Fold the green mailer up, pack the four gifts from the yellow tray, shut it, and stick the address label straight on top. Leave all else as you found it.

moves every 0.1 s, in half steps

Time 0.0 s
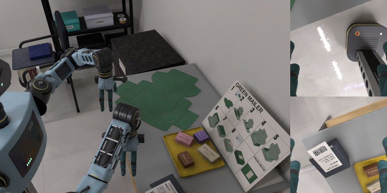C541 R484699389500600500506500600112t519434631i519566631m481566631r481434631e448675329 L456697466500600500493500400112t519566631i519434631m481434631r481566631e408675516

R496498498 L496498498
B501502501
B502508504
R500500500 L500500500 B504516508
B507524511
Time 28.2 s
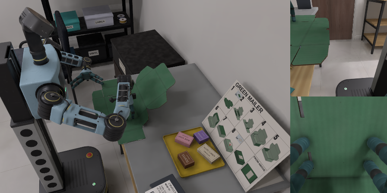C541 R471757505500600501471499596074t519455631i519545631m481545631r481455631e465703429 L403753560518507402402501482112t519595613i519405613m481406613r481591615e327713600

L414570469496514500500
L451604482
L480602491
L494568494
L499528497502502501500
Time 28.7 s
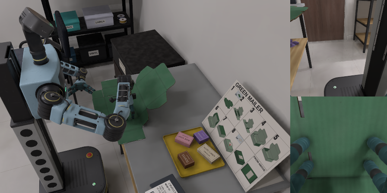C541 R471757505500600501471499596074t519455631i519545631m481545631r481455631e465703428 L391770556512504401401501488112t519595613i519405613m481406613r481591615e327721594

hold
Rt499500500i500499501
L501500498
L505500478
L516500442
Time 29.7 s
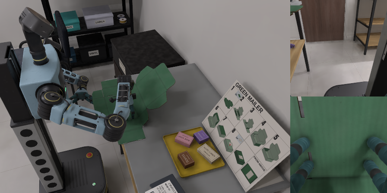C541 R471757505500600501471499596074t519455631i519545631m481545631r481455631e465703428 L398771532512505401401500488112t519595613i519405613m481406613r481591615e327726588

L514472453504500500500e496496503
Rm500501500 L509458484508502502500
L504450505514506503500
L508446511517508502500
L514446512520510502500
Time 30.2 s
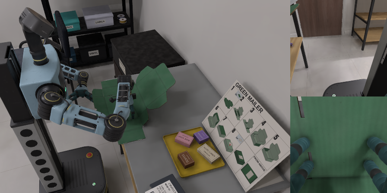C541 R471757505500600501471499596074t519455631i519545631m481545631r481455631e465704428 L399763530509513401400498491112t519595613i519406613m481406613r481591615e326723592

L522448514519508499500
L529452514517506498500
L538454510512500502500
L545454502507488513500
L549446495501478532500i500494495
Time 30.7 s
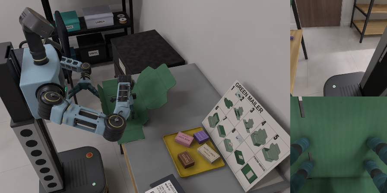C541 R472757505500600501472499596074t519455631i519546631m481546631r481455631e465704428 L406752532507525403401492490112t519595613i519411618m481406613r481591615e330718599

L550436488492470555500i500493493
Ri500498501 L557430488486466572500i500491492
L565430490478462582500i500490490
L574438495473462583500i500490489e543492533
Rm500499500 L579448502469464581500i500489488
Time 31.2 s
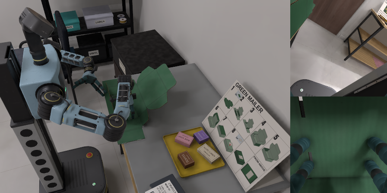C541 R472757505500600501472499596074t519455631i519546631m481546631r481455631e465704428 L418738530517521404422443474112t518595613i519410617m481406613r481591615e337716606

L582460509468466578500i500489488
Ri500497501r500499500 L583470511471470573500i500490488
L568482510479476559500i500490488
Rt499499500i500496500m500498500 L542492507488484534500
L512504502500494504500t500498502i500498498m500502502r500498502
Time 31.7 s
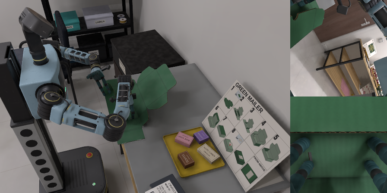C541 R472757505500600501472499596074t519455631i519546631m481545631r481455631e465704428 L432731531526515405465409476112t519595613i519408616m481406613r481591615e347716610

L484514500508502477500t500496504i500504503m500507505r500494505
L461524497516510454500t500490508i500513509m500516512r500482512
L441534495522516435500t500482513i500528516m500530518r500467517
Rt499500501 L430542494529520422500t500481512i500530515m500531516r500466515
L429550495535524416500t500471511i500545510m500546511r500455509
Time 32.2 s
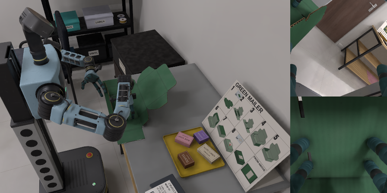C541 R472757505500600501472499596074t519455631i519545631m481545631r481454631e465704428 L422737531525519405430435469112t519575627i519436632m481435632r481560633e338715606

L434558500536526415500t500505495i500484489m500487491r500518490
R500514496498498499500i500497501r500501500 L443564505533528415500i500472484
L452566508529528422500t500512493i500472488m500474489r500529489
Ri500496501 L460560510522524435500t500504498i500484491m500489494r500512493
L469548510514518453500t500497502i500495497m500499500r500501500
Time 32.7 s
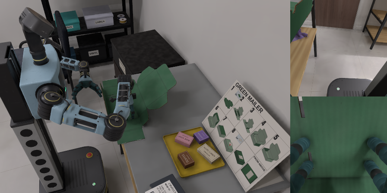C541 R472757505500600501473499596074t518455631i519546631m481545631r481455631e465704429 L411749532522525406404488475112t519579623i519421623m481422623r481578624e327718597

L473534508507512474500i500499500m500501501r500499501e488498489
L480518512t500495503i500504503m500504503r500496503
L487506520504500500500
L493500526505498503500t500495503i500506504m500506503r500494503
L494496528505496503500t500496503i500506504
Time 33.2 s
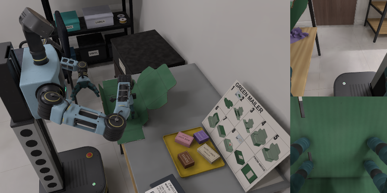C541 R472757505500600501473499596074t518455631i519545631m481545631r481455631e465704429 L407753537521527406402500478112t519574626i519423625m481426626r481574626e323716595

Rt500500499r500501501 L495496529506496501500t500496503i500506504m500506504r500495504
Rm500498501 L495494529506494501500t500496503i500506504m500504503r500496503
L495494529506494501500t500494503i500506503m500504502r500496502
L495494529505496503500t500497501i500504502r500497501
Ri500495502 L497494530505496503500t500490503i500515505m500515505r500483505e486500483
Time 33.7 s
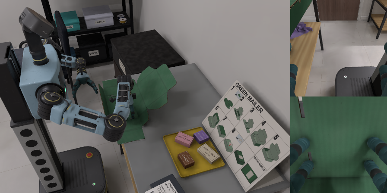C541 R472757505501600501472499596074t518455631i519546631m481545631r481455631e465704428 L405752544524531408403500475112t519567630i519431630m481432630r481568630e320712594

R499514497t500500501 L497496530506496501500t500496501i500505502m500504502r500495502e485504478
L497496530506494501500t500495501i500503501m500505501r500495501e484506475
Ri500495501r500502500 L495496529506494501500t500496501i500507502m500506501r500495501e486504476
L495496525t500485503i500523504m500523504r500478504e490504481
Rt500501500i500497500r500501500 Lt500497500i500505501m500504501r500496501e494502490
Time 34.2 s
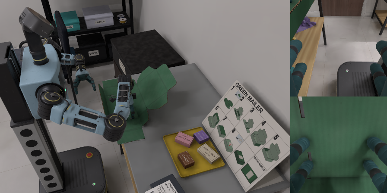C541 R472756505500600501472499596074t518455631i519545632m481545632r481454631e465704428 L404751551527535410404500471090t519554634i519448635m481449634r481551635e317713589

Rt500505500i500494500m500494500r500506500 Lt500489501i500517502m500517502r500483502
Rt500508500i500488500m500488500r500512500 Lt500508497i500489496m500489496r500511496
Rt500509500r500513500 Lt500507498
Rt500507500i500490500m500490500r500510500
Rt500504500i500495500m500495500r500506500 L509502505502500501500r500507498e509512500
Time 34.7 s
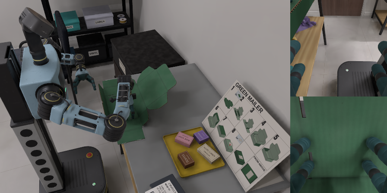C541 R472757505500600501472499596072t519456631i519544631m481542631r481456631e465704428 L404751551527535410404500471103t519560631i519441631m481441631r481559632e317713589

Rt500502500i500497500m500498500r500503500 L524504515502502501500e524528506
Ri500498500m500499500r500502500 L540502522500504500500t500497501i500504501m500504501r500496501e540540515
Rt500501500i500499500m500500501r500501500 L553498520498504499500t500491502i500513503m500513503r500487503
Ri500500501m500501500 L562494516496498498500t500498501i500504501m500504501r500497501
L566494509494492499500t500488502i500519502m500519502r500481502
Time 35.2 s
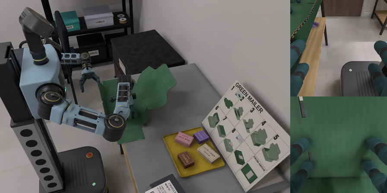C541 R472757505500600501472499596072t519456631i519544631m481542631r481455631e465704428 L414751555526534410404500472090t519555633i519449633m481448633r481553633e325720593

Rt500500501i500501500m500502500r500500501 L566498500494484499500t500480501i500530499m500531499r500469499
L566500493496478498500t500467498i500547492m500549492r500451492
Rr500499500 L562502484498474499500t500476496i500533491m500535491r500465491
L557502474499470497500t500506497i500483498m500485498r500515498
Ri500502501 L553502465500466500500t500511499i500471501m500475502r500524502
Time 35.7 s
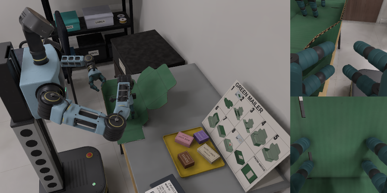C541 R472757505500600501472499596072t519455631i519543631m481542631r481455631e465703429 L428751552541531414410500456035t519532631i519480630m481479630r481521630e330725593

L549500461500464500500t500520500i500455500m500466503r500534503
L545500456500462500500t500501500i500477499m500492500r500508500
L539500453501460498500t500506500i500476497m500491500r500509500
L532500454501462498500t500499500i500490499m500499500r500501500
L526498457501468498500t500501500i500495500m500498500r500502500
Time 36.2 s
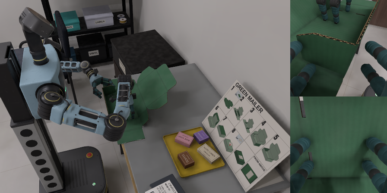C541 R472757505500600501472499596072t519456631i519544631m481542631r481455631e465703429 L438751543564531430426500433081t519542631i519445629m481459631r481541632e327728586

L519498465500476500500t500497500i500508502m500502500r500498500
Rm500503500 L513498477500486500500t500499500i500506502m500501500r500500499
L509498487t500494499i500515502m500509499r500492499
L508500489t500493500i500511502
L508500490500502500500t500492500i500510501m500509499r500491500
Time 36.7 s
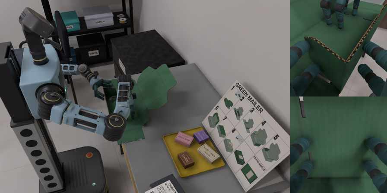C541 R472757505500600501472499596072t519456631i519544631m481544631r481455631e465703429 L440751539569531435432500427066t518537631i519455631m481465631r481535631e327729583

L506500489500508500500t500491500i500509500m500508499r500492499
L505500491500514500500t500492499i500508499m500508499r500492499
L505500491500518500500t500493499i500508499m500508499r500493499
L503500490500520500500t500493499i500507499m500508499r500493499
L502500492500520500500t500494500i500509500m500506500
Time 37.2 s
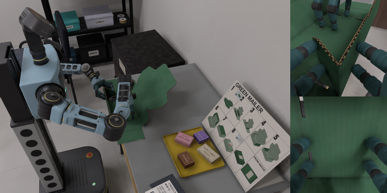C541 R472757505500600501472499596072t519456631i519544631m481545631r481455631e465703429 L441751537562531427424500435047t518528630i519465630m481474630r481526630e331731586

L500500491502520501500t500494500i500508500m500505500r500495500
L501500494501520503500t500495500i500507500m500505500r500495500
L499500493499520502500t500495500i500506500m500506500r500495500
L501500494500518500500t500494500i500506499m500507499r500494499
L499500493500518500500t500493499i500508498m500508498r500492498
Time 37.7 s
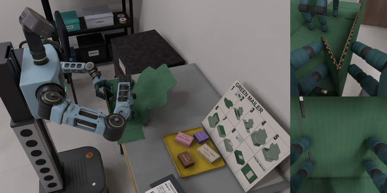C541 R472757505500600501472499596072t519456631i519544631m481545631r481455631e465703429 L440751535550531419415500447032t518522630i519473630m481480630r481520630e337732590

L499500493500518500500t500493499i500509498m500509498r500490498
L499500493500518500500t500493499i500510498m500510498r500489498
L500500496500518500500t500493499i500510498m500510498r500489497
L500500496500516500500t500492498i500509498m500510497r500488496
L500500496502514501500t500492498i500509497m500510497r500486495
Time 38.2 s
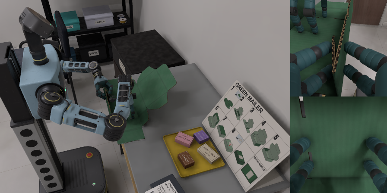C541 R472757505500600501472499596072t519456631i519544631m481545631r481455631e465703429 L439751534539531413409500459010t518513629i519486628m481490628r481513628e342734592

L501500498502510501500t500492498i500509497m500510496r500485494
L500500500500502500500t500493498i500509497m500509497r500484494
L504500502500494500500t500498499i500504499m500504498r500493497
L504500502500488500500t500501500i500499500m500499500r500501500
L504500505501484498500t500503500i500498500m500499500r500502500
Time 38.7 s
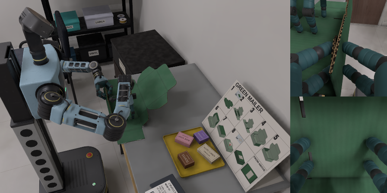C541 R472757505500600501472499596072t519456631i519544631m481545631r481455631e465703429 L439751534540531414409499458008t518512629i519487628m481491628r481513629e343733593

L504500505500482500500t500504500i500496500m500496500r500503500
L504500505500482500500t500501500i500498500m500499500r500500499
L504500505500482500500t500501500i500497500m500498500r500501500e475490495
L504500505500480500500t500509501i500491502m500489502r500508501
L503500506500480500500t500512501m500487502r500511501
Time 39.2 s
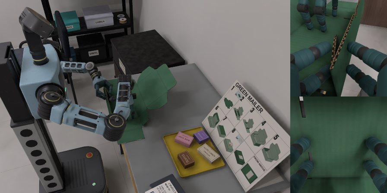C541 R472757505500600501472499596072t519456631i519544631m481545631r481455631e465703429 L440751535552531420416500445023t518521630i519481629m481484629r481520630e337732591

L503500506500480500500t500515501i500489503m500485502r500515501
L503500504500480500500t501513501i500492502m500489501r500511501
L496498516t501510500i500492501m500492501r500506501
L483498539r500501501
L472496564500504500500t500502500i500497500
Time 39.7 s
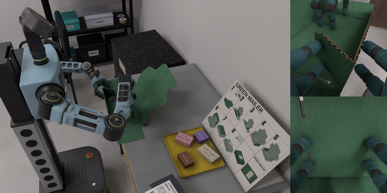C541 R472757505500600501472499596072t519456631i519544631m481545631r481455631e465703429 L439751540560531426422500437052t519538631i519469631m481471631r481532631e331729589

L463496580500510500500t500495500i500509499m500508499r500492499
L461494588500514500500t500485498i500522495m500521494r500480495
L460492590500516500500t500476494i500534487m500533487r500468488
L467492573500514500500t500499501i500492501m500492501r500506501
L480494541i500482504
